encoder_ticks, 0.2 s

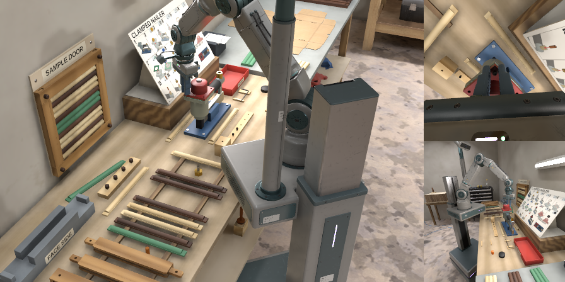R joints -49 31 -25 106 18 47 -87, 489 243 191, 0 0 -100, 98 20 0, 13. Torso joints 532. Base. Camera -1114 654 1179, 77 -24 -59, -31 -95 -1
1494,2405,1764,3253,2251,2577,1061,13,532,0,0,2048

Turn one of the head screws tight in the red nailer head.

1546,2392,1834,3257,2199,2567,797,13,532,0,0,2048
